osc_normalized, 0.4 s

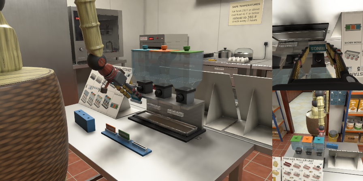R 655 -23 154, 71 -18 -68, 25 97 1, 69. Base. Camera -208 -598 435, 81 53 -24, 54 -84 -2

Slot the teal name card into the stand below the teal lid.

[0.000, 0.001, -0.030, -0.005, 0.000, -0.003, 0.10, 0.000, 0.000, 0.000]
